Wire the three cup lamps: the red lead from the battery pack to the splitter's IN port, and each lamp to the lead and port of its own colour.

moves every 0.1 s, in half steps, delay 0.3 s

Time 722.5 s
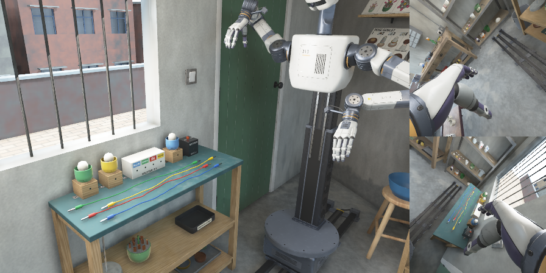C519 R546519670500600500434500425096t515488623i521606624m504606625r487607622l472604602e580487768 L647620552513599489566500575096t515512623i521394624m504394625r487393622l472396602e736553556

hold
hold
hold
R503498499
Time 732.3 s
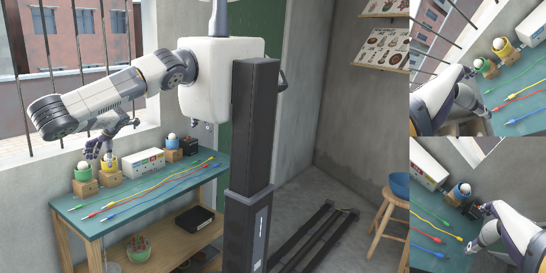C519 R499621642512599513426500567096t515488623i521606624m504606625r487607622l472604602e592560642 L404621534489599487575500433096t515512623i521394624m504394625r487393622l472396602e408551445

hold
Li499500500m500510500r500504501
Li497500500m500534493r500524499l501512505
Li495500500m501555471r501558481l504543504
Li495500500m502550457r502560455l507563481
Lm502529461r503540449l506551455
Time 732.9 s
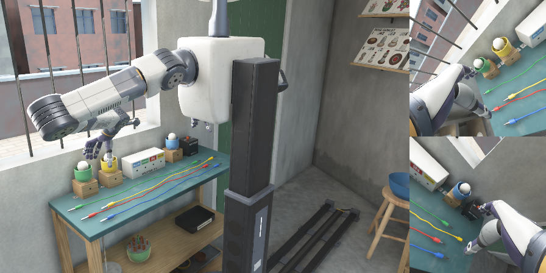C519 R500621642512599513426500567096t515488623i521606624m504606625r487607622l472604602e592559642 L404621534489599487575500433096t515512623i521394624m504395625r487394622l472396602e408551445

Lm501509478l503524457
Ll500502476
Lm500500494l500500494
Lr500499496l501500496
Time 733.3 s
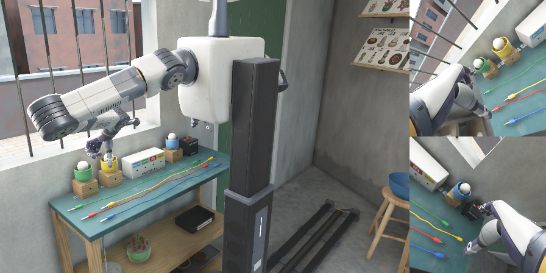C519 R500621642512599513426500567096t515488623i521606624m504606625r487607622l472604602e592559642 L404621534489599487575500433072t515512623i516395624m506455586r489459582l478459587e408551445

hold
Lr500500498
Ri499500500m500496500
Ri498500500m500476497r500484501l500495502
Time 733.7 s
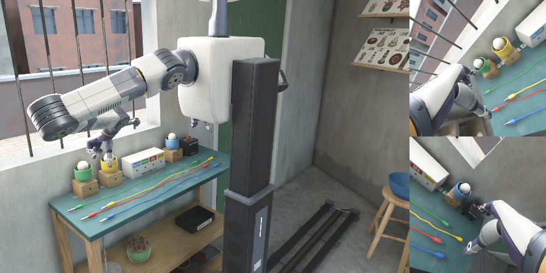C519 R500621642512599513426500567096t515488623i521606624m504606625r487607622l472604602e592559642 L404621534489599487575500433072t515512623i515395624m506456575r490460569l479462562e408551445

Ri496500500m501449480r500456492l502471507
Ri495500500m502444456r502437465l506442492
Rm502464456r503451448l507440464
Rm501486472r503477456l505464452
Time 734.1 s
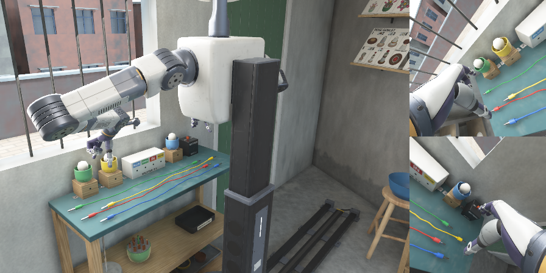C519 R500621642512599513426500567096t515488623i520606624m504599625r488604622l472603603e592559642 L404621534489599487575500433072t515512623i515395624m506456574r490460567l479461560e408551445

Rl502491467
Rm500499495r500500495l499503488
Rr500500496l500501496
hold
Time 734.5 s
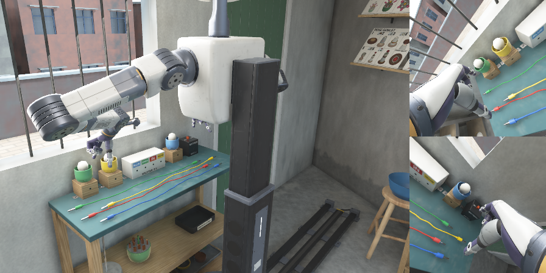C519 R500621642512599513426500567072t515488623i515604624m506545580r490540575l479537574e592559642 L404621534489599487575500433072t515512623i515395624m506456574r490460567l479461560e408551445

Rr500500497
hold
hold
hold
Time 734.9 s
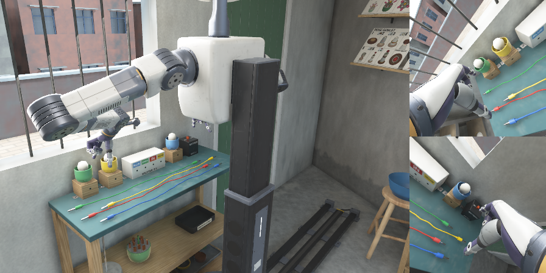C519 R500621642512599513426500567071t515488623i515604624m506544575r490540567l478539561e592559642 L404621534489599487575500433072t515512623i515395624m506456574r490460567l479461560e408551445

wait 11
R505540487511500493500t500502501i500498501 L493540480490502510500t500498501i500504501
R509580475522500482500t500512501i500488501 L485580462480502519500t500488502i500517499
R514606464527500476500e461598464 L480606450474504525500i500517498
R514604467527500476500t500513501i500488497 L479602449474504525500t500487501i500514493
R514604467527500476500i500490489 L480604450474504525500i501513484
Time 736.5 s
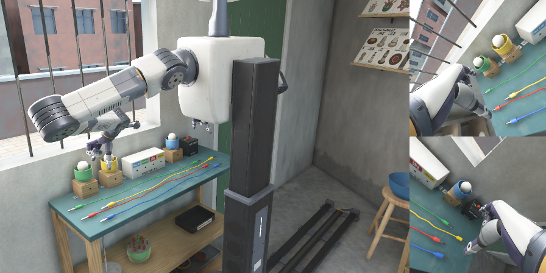C519 R500625641515597517425500567070t515488623i515603625m506544575r490540566l479539560e592561642 L403625531485597483574500433070t515511623i515397624m506456574r490460567l479461560e409552445

R515604465526500475500t500504498i501488483 L483604449474504525500i501511486
R515604465527500476500t500506493i501490485 L483604449474504525500t500499497i501510490e517554526
R515598469526500478500t500510486i501490492 L481596452475504523500t500495493i501509497
R509564480518500485500t501511484i501490498 L487562470484502516500t500490486i500505500
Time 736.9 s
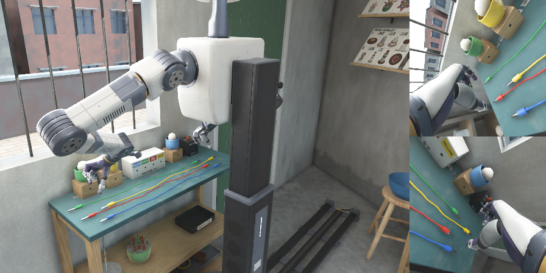C519 R504646635530589534426500567046t515503625i515584619m506544575r490540566l479539560e584579634 L398646521469589467572500431043t515496626i516420613m506456574r490460567l479461560e411562447

R502528492t500510487i500495500 L496528486t501489483i501505500
Rt501510494i501495500 Lt501490487i501504500
Rt501510498i500497500 Lt501491494
Rt500504499 Lt501490498i500502500
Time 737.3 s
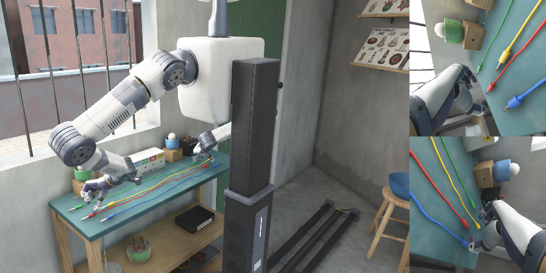C519 R506661631541579546426499567028t516515611i517571608m506544575r490540566l479539560e577592623 L395661512457579456571500430030t516488616i517430608m506456574r490460567l479461560e415572451

Ri500498500 Lt500498499i500502499r500500499
Rt500501500 Lt500495498i501507497m500500498r500500497l500499498
Rt501503500 Lt500498500i499500500m500501500r500499500l500499500
Rt501501500 Li499498501m500500501
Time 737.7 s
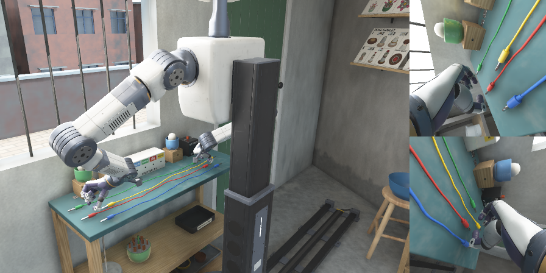C519 R506661631541579546426499567017t517524607i517568608m506544575r490540566l479539560e576592623 L395661512457579456571500430017t517477606i518433608m506456574r490460567l479461560e415572452

Rt500502499i500497499m500500499r500500499l500500499 Lt500499500i499499501m500500501r500500501l500500501
Rt500502500i500499500r500501500 Lt501499501i500499501
R500512500500502500500t500502499i500498499r500500499 L500512500t500499500
R503532499498504499500t500501500i500501500m500500501r500500501e489508496 L500532500500496500500
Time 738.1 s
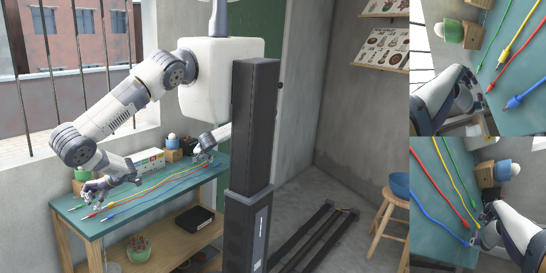C519 R506661631541579546426499567015t517525606i517567608m506544575r490540566l479539560e576592623 L395661512457579456571500430014t517474606i517434607m506457574r490459566l479461560e415572452

R503544499498504499500m500500501 L501546498i500499500
R502542501 L501546498
R500532500 L501534498
R501524498 L502522501
